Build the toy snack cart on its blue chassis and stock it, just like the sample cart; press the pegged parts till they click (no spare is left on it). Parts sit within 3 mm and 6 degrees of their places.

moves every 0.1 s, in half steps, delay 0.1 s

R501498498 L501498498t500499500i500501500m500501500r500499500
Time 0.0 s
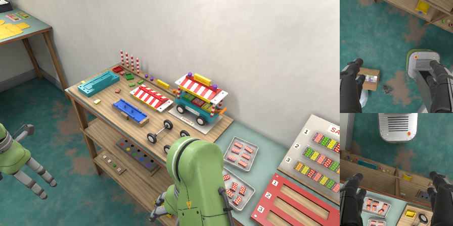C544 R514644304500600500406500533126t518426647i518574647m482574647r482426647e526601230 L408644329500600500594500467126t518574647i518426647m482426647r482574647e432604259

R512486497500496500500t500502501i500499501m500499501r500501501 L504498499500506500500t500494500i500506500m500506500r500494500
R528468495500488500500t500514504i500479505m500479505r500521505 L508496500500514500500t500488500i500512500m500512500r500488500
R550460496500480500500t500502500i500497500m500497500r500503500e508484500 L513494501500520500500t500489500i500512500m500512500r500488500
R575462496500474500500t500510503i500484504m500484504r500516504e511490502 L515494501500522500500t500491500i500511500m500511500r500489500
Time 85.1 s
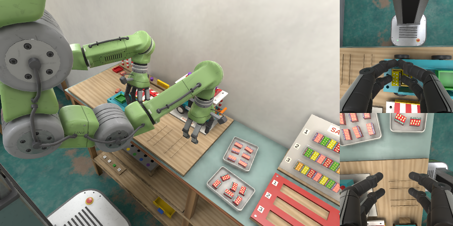C544 R532655386500600500435500424050t519467647i518533647m482533647r482467647e467609347 L471658422488593466425514564000t518508646i518495646m482485647r482516646e407597414

L492502502
hold
L496502501503498505500
L498502499506498509500
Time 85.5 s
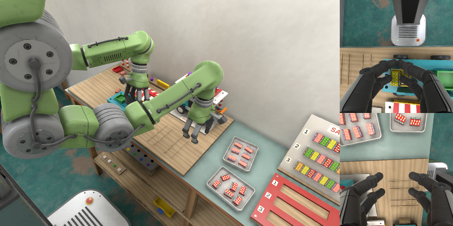C544 R532655386500600500435500424050t519467647i518533647m482533647r482467647e467609347 L471658422488593466425514564000t518508646i518495646m482484647r482516646e407597414

L498502499509500510500
L499504496509500510500
L499504496507500511500
L499502496506500509500
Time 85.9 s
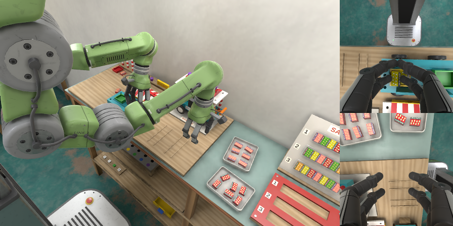C544 R532655386500600500435500424050t519467647i518533647m482533647r482467647e467609347 L471659422483594471424506564000t518508646i518495646m482484647r482515646e410596414

L499502496
L499502496
L499502496
L501502496
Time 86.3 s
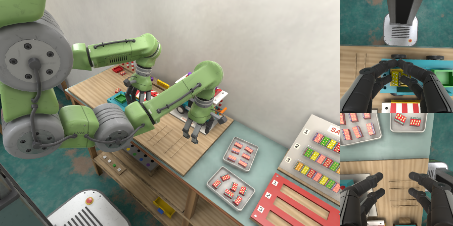C544 R532655386500600500435500424050t519467647i518533647m482533647r482467647e467609347 L471659422478594474423500564000t518508646i518495646m482484647r482516646e412595413

hold
hold
L496502499t500501500i500499499m500504499r500497499
Lt500508500i500491500m500499499r500501500
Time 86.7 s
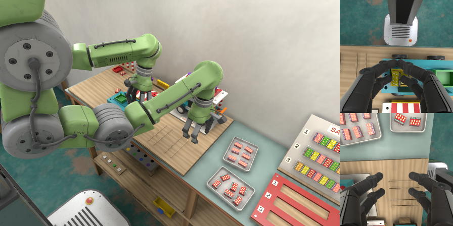C544 R532655386500600500435500424050t519467647i518533647m482533647r482467647e467609347 L472659422478594474423500564000t518508646i518495646m482484647r482516646e412594413

Lt500511501i500486501m500496500r500503501
Lt500510501i500487501r500504501
Lm500497500r500505501
hold
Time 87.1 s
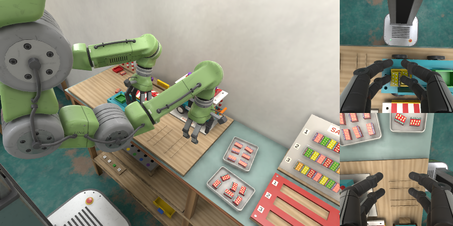C544 R532655386500600500435500424050t519467647i518533647m482533647r482467647e467609347 L472659422478594474423500564018t518517647i518484647m482481647r482517646e412595413

Lr500505502
Lr500505502
Lr500506502
hold
Lr500506502
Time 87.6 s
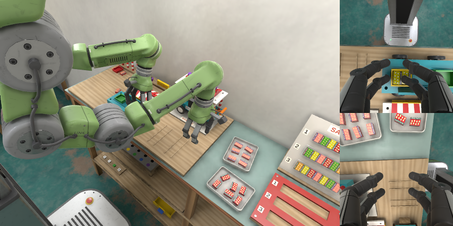C544 R532655386500600500435500424050t519467647i518533647m482533647r482467647e467609347 L472659421478594474423500564023t518520647i518480647m482480647r482518646e412595413

Lr500506502
hold
L496500499r500506502
L485482497502500500500
L470460497503500497500t500497500i500503500m500502500r500501501
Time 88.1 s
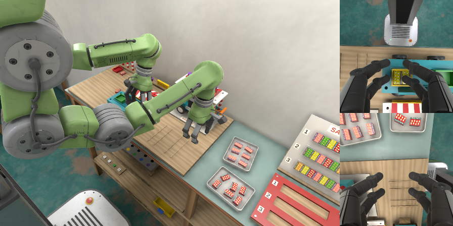C544 R532655386500600500435500424050t519467647i518533647m482533647r482467647e467609347 L471658421478594474423500564023t518520647i518480647m482480647r482522647e412594413

L451452518506500492500t500498499i500502499m500502499r500496499
L433458545510502491500t500494498i500508498m500507498r500489497e435502493
L428472569512502491500t500498500i500503500m500504500r500494499
L434486584514500490500t500498500i500503500m500502500r500496499
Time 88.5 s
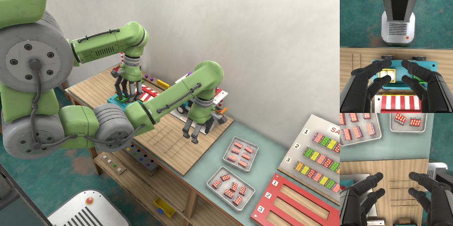C544 R532655386500600500435500424050t519467647i518533647m482533647r482467647e467609347 L461650428484597481424500565015t518516646i518484646m482483646r482517646e401593411

L440498592514500490500t500501501i500499501m500499501r500500501
L445504595514500490500m500500501r500500501
L449506596514500490500
L451508596514500490500m500501500
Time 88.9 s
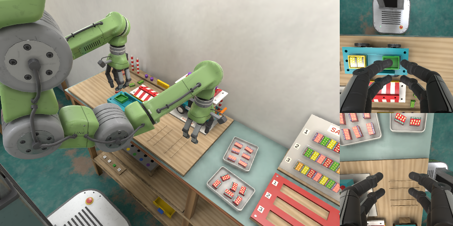C544 R532655386500600500435500424050t519467647i518533647m482533647r482467647e467609347 L450649446491599489424501565015t518516646i518485646m482484646r482516647e391598412

L451512596514502490500
L453514597514502490500
L456516599516500490500
L458518598516500490500
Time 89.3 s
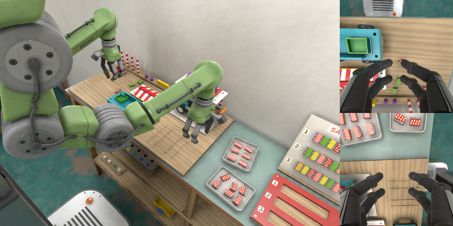C544 R532655386500600500435500424050t519467647i518533647m482533647r482467647e467609347 L440652470500600499424501565015t518516647i518485646m482485646r482516647e388604416

L460520600516500488500
L464520601516500488500
L466522601516500490500
L468524600516500490500
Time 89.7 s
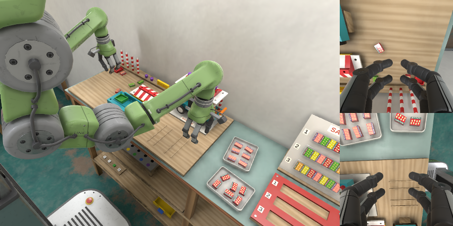C544 R532655386500600500435500424050t519467647i518533647m482533647r482467647e467609347 L433657492508599509424501565015t518516647i518485646m482485646r482516647e386609422

L473528601516500488500
L477530600516502488500
L484532596516500488500
L491534591516500490500
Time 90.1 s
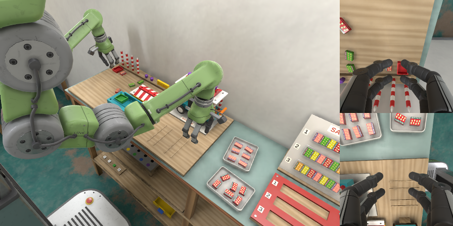C544 R532655386500600500435500424050t519467647i518533647m482533647r482467647e467609347 L428663514516597518425501566015t518516647i518485646m482485646r482516647e386611432

L501532574515500492500
Re502498501 L511526553511500493500e508506533
L511514528
L504504509
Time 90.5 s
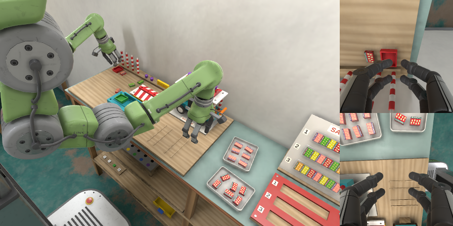C544 R532655386500600500435500424050t519467647i518533647m482533647r482467647e467609347 L429670528522595524425500566015t518516647i518485646m482485646r482516647e387611441

hold
hold
hold
hold
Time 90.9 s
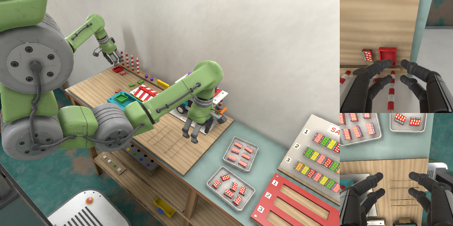C544 R532655386500600500435500424050t519467647i518533647m482533647r482467647e467609347 L430670529522594525425500566015t518516647i518485646m482485646r482516647e388611442

hold
L502498500
hold
hold
hold
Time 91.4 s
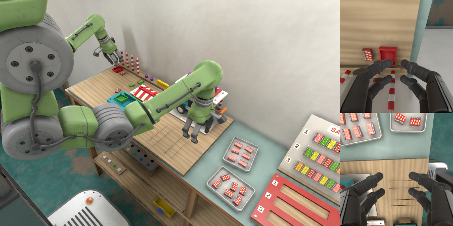C544 R532655386500600500435500424050t519467647i518533647m482533647r482467647e467609347 L430670530522594525425500566015t518516647i518485646m482485646r482516647e388611442

L499512496501500498500e500492498
L499524496e500496498
L499528496e500502500
L500526498e500506502
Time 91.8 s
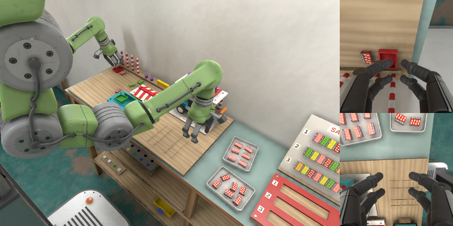C544 R532655386500600500435500424050t519467647i518533647m482533647r482467647e467608347 L431674529523594526425500566015t518516647i518485646m482485646r482516647e388610441

L500514498e500502502
Le500502500
hold
Lt500497500i500502501m500502500r500496500
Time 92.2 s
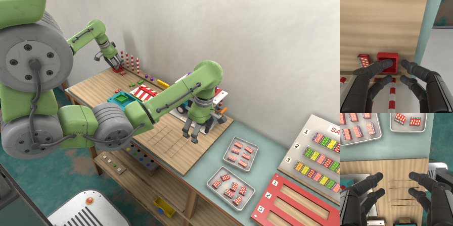C544 R532655386500600500435500424050t519467647i518533647m482533647r482467647e467608347 L431676529523594526425500566015t518516647i518485646m482485646r482516647e388611441

Lt500495500i500504501m500505500r500494500
Lt500495500
Lt500495500i500505500m500505500r500494499
Lt500495500i500505500m500505500r500494499
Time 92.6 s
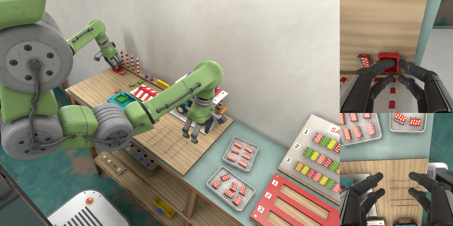C544 R532655386500600500435500424050t519467647i518533647m482533647r482467647e467608347 L431676529523594526425500566007t518512647i518489647m482489647r482511647e388611441

Lt500500499i500505500m500505500r500494500
Lt500501499i500505500m500505500
Lt500496499i500502499m500503499r500498499
Lt500490497i500506497m500509495r500492495
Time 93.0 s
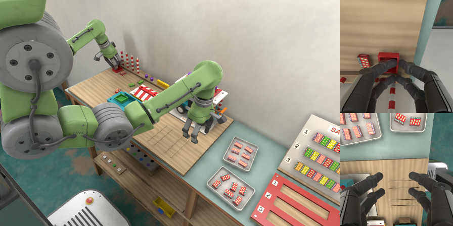C544 R532655386500600500435500424050t519467647i518533647m482533647r482467647e467608347 L431676529523594526425500566001t518511647i518494646m482492647r482506647e388611441

Lt500486495i500511494m500514492r500486492
Lt500487494i500514493m500515492r500485492
Li500515493
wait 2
L491478481501492498500
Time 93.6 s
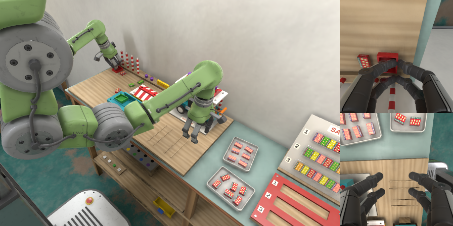C544 R532655386500600500435500424050t519467647i518533647m482533647r482467647e467608347 L431676529523594526425500566000t518508646i518494646m482494646r482505646e388611441

L487456462501480498500
L487444437501468496500t500490496i500513494m500513494r500487494
L493444417501462496500t500489495i500515493m500514493r500486493
L502452403501458496500
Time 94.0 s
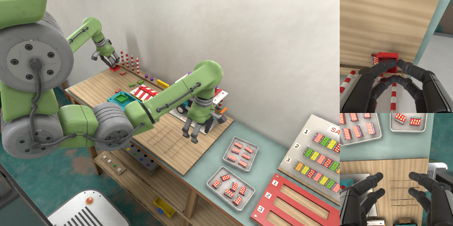C544 R532655386500600500435500424050t519467647i518533647m482533647r482467647e467608347 L428668520520593530414502552000t518508646i518494646m482494646r482505646e385614432

L509460399501456494500
L513466400501456494500
L517470399501458496500
Re500498500 L521476398501458496500e480502443
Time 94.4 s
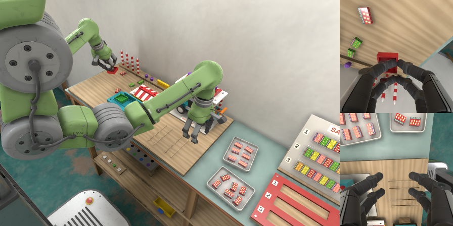C544 R532655386500600500435500424050t519467647i518533647m482533647r482467647e467608347 L429660501514592536403505526000t518507646i518494646m482494646r482505646e380616413

L525478397501456496500
L527480397501456496500
L529482398503456495500
L532486400503456495500
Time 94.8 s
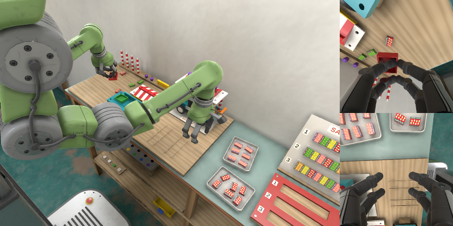C544 R532655386500600500435500424050t519467647i518533647m482533647r482467647e467608347 L434655476503591541401508490000t518507646i518494646m482494646r482505646e375615403

L534488399503458497500
L536490399503458497500
L540492400503456497500
L544496401501456498500
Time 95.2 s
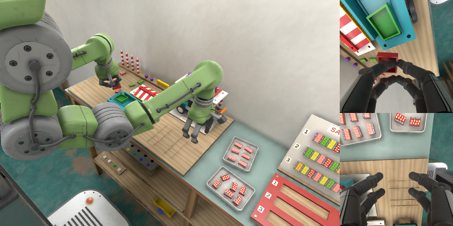C544 R532655386500600500435500424050t519467647i518533647m482533647r482467647e467608347 L441653454492589544409511459000t518507646i518494646m482494646r482505646e374611401

L549500404501456498500
L556506415504458499500
L561512428504460499500
L552520461501470498500
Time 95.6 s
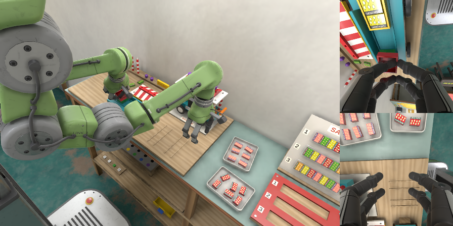C544 R532655386500600500435500424050t519467647i518533647m482533647r482467647e467608347 L451654435478588542427514433000t518507646i518494646m482494646r482505646e386605401

L537526491500480498500
L517518504500490498500
hold
L496498499500500498500t500491496i500513494m500512494r500488494
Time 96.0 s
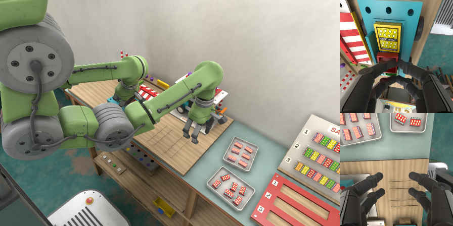C544 R532655386500600500435500424050t519467647i518533647m482533647r482467647e467608347 L458658432473588540436515424000t518507646i518494646m482494646r482505646e398602401

Lt500494498i500508497m500507497r500493497
Lt500495498i500506497m500505498r500494498
hold
hold
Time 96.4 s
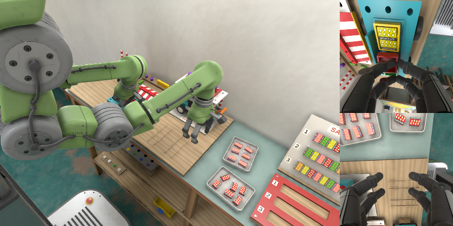C544 R532655386500600500435500424050t519467647i518533647m482533647r482467647e467608347 L458658432474588540436515424000t518508647i518493646m482494646r482506646e397602401

L498500500i500507497r500494497
L496500501
hold
hold
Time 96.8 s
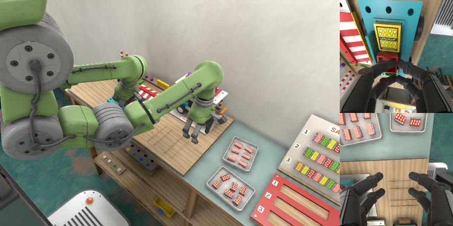C544 R532655386500600500435500424050t519467647i518533647m482533647r482467647e467608347 L458658432474588539436515424000t518508647i518493646m482494646r482506646e397603401

hold
L496502501500498500500
L496506501
L496508499500498500500
L496508499
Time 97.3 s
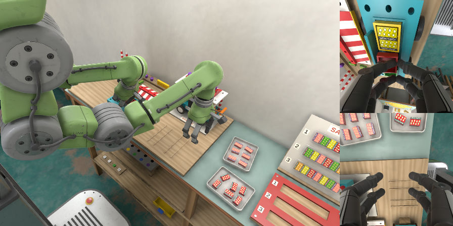C544 R532655386500600500435500424050t519467647i518533647m482533647r482467647e467608347 L458658432473588539437515424000t518508647i518493646m482494646r482506646e397603401

L497506497
L499502494
L499498494
L499498496498500500500
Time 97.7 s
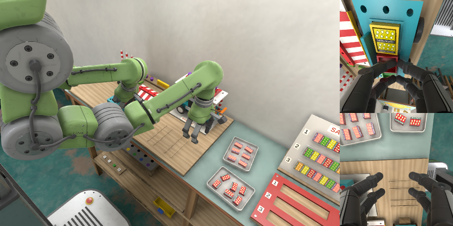C544 R532655386500600500435500424050t519467647i518533647m482533647r482467647e467608347 L457660432473588539437515424000t518508647i518493646m482494646r482506646e397603401

L498500500490500500500
L497500505483500498500
L498502507479500499500
L497502505481500498500
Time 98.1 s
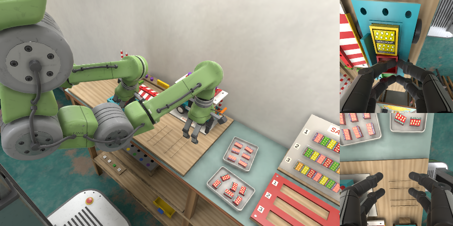C544 R532655386500600500435500424050t519467647i518533647m482533647r482467647e467608347 L458660432473590533437510423000t518508647i518493646m482494646r482506646e398602402

L497502505485500499500
L497502505492500500500t500496498i500505498m500504498r500495498
L497500503496500499500t500499499i500502499m500502499r500498499
Lt500501500i500499500m500499500r500501500
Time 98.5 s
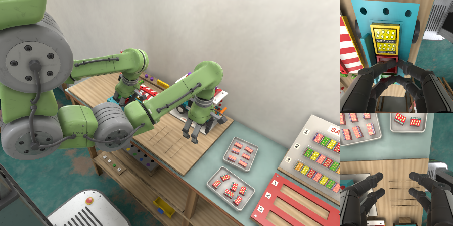C544 R532655386500600500435500424050t519467647i518533647m482533647r482467647e467608347 L458661433473594523437501422000t518508647i518493646m482493646r482506646e398602404

Lt500501500i500499500m500499500r500502500
Lt500502500i500498500m500498500r500502500
L498500500t500503500i500498500m500497500r500502500
Lt500506500i500494500m500493500r500506500
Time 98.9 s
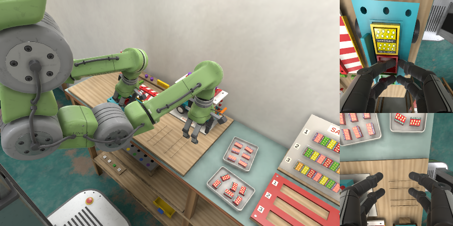C544 R532655386500600500435500424050t519467647i518533647m482533647r482467647e467608347 L457661433473594522437501422003t518510647i518491646m482492646r482508646e398602404

Lm500491501r500507500
Lm500491501
Lm500493501
hold
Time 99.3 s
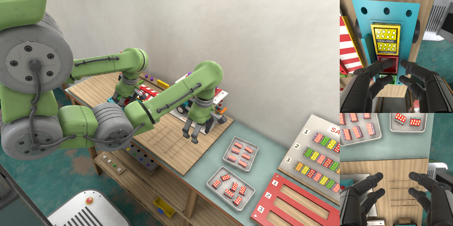C544 R532655386500600500435500424050t519467647i518533647m482533647r482467647e467608347 L458661433473594522437501422014t518515647i518486646m482485646r482514646e398602404

Lm500496501
hold
Li500499500
Lm500498501
L498496500t500503499i500496500m500495501r500504500
Re500498500 L496476501500496498500t500506500i500493501m500491501r500507501e498498500
L498456507502492493500t500506500i500494500m500493500
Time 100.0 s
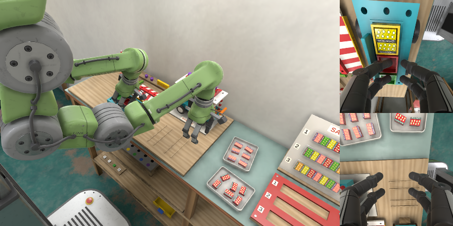C544 R532655386500600500435500424050t519467647i518533647m482533647r482467647e467608347 L458661433473594522437501422016t518516647i518484646m482481647r482516646e398602404

L497446532506480484500i500496500m500498500r500504500
L497448558506466474500m500502500
L496468579507458468500
L498490593507454468500
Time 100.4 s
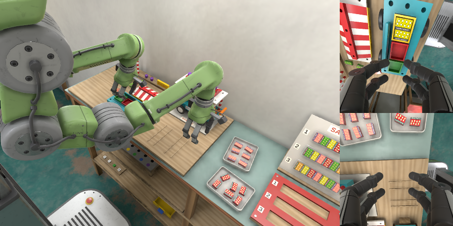C544 R532655386500600500435500424050t519467647i518533647m482533647r482467647e467608347 L458651439481596522450510414027t518522647i518478646m482476647r482521647e396599406

L498506597505454468500
L498516593502454467500
L497524591502454467500
L497530589500454467500
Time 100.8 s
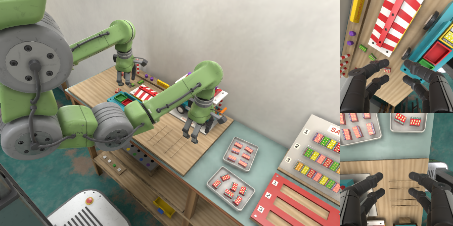C544 R532655386500600500435500424050t519467647i518533647m482533647r482467647e467608347 L459651460498598520487519403028t518522647i518478646m482478647r482522646e393602411

L499534589498454466500
L498540585494454465500
L499546581492456467500
L499550572493460471500
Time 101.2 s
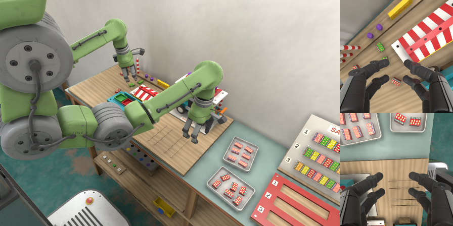C544 R532655386500600500435500424050t519467647i518533647m482533647r482467647e466608347 L460659479515597518526514404028t518522647i518478646m482478647r482522646e392606417

L498550552494468475500
L497544530493478481500
L499526513497488488500
hold
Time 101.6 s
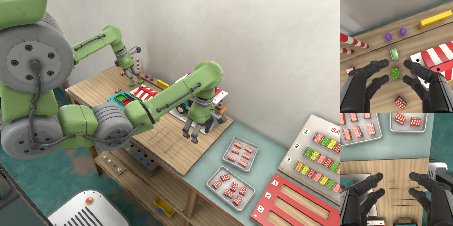C544 R532655386500600500435500424050t519467647i518533647m482533647r482467647e466608347 L460669491528595517549501413028t518522647i518478646m482478647r482522646e391609423

hold
hold
hold
hold
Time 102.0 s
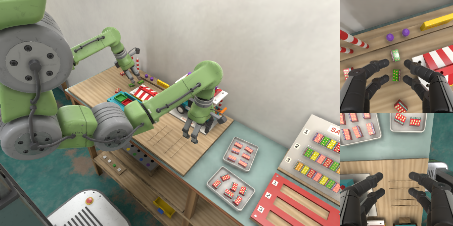C544 R532655386500600500435500424050t519467647i518533647m482533647r482467647e466608347 L460670492530594518551500414028t518522647i518478646m482478647r482522646e391609422

L500512498
L499526496500502500500
L499530496
L500524498500502500500
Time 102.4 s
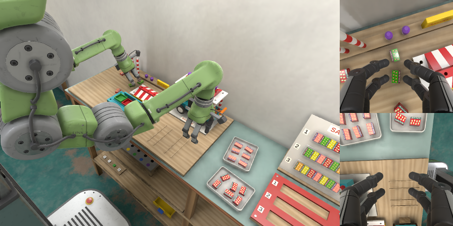C544 R532655386500600500435500424050t519467647i518533647m482533647r482467647e466608347 L460674491530594517550500414028t518522647i518478646m482478647r482522646e391610422

L500514498
hold
hold
Lt500497500i500503500m500504500r500498500
Lt500495500i500505500m500506500r500496500
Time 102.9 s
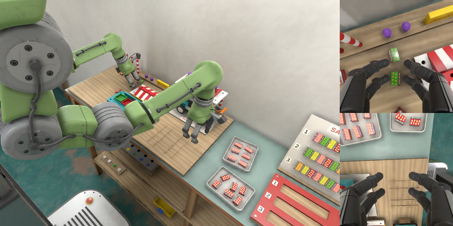C544 R532655386500600500435500424050t519467647i518533647m482533647r482467647e466608347 L461677491530594517550500413028t518522647i518478646m482478647r482522646e391611423

Lt500495500r500496500
Lt500495500i500505500m500506500r500496500
Lt500495500i500505500m500506500r500496500
Lt500495500i500505500m500506500r500496500
